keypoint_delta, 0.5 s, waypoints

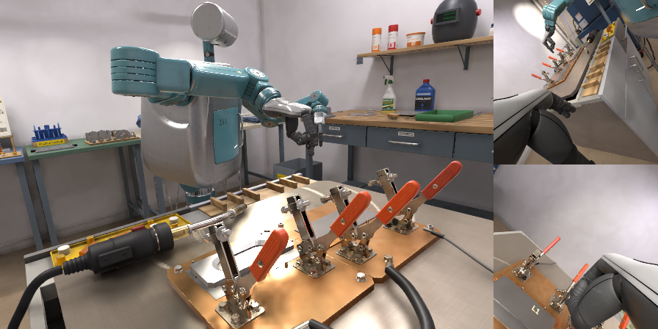R 126 141 662, 21 94 -27, 57 -34 -75, 0, tips 27 48 83, 17 54 126, 6 44 80. L 286 244 1279, -3 98 -17, 16 18 97, 96, tips 15 12 123, 21 -106 124, 4 -106 125. Base. Camera 1119, -1 24 97, 100 6 0

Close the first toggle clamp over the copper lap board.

R534501481504498495504497495t495497498i500495499m500500495
